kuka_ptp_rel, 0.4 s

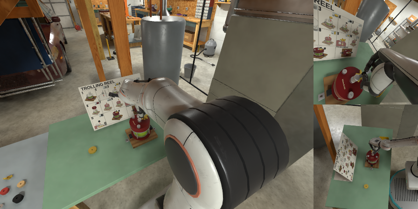R joints 8 -8 126 -57 47 61, 531 -159 181, 3 -4 -100, 60 -80 5, 1, tips 24 50 155, 27 81 157, 9 63 92, -14 60 82, -31 59 74. Torso joints 444. Base. Camera 11 108 722, 64 -43 -63, -56 -83 0

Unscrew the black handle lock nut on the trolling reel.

PTP_REL {A1 -3.42, A2 2.88, A3 -3.82, A4 -5.46, A5 12.16, A6 8.54}
GRIP(3.9)
SET_thumb({thumb_x -1.5, thumb_y -15.2, thumb_z 6.1})
SET_index({index_x -1.8, index_y 14.1, index_z 6.6})
SET_ring({ring_x -0.2, ring_y -1.1, ring_z 0.8})
SET_little({little_x -0.3, little_y -1.0, little_z 0.7})
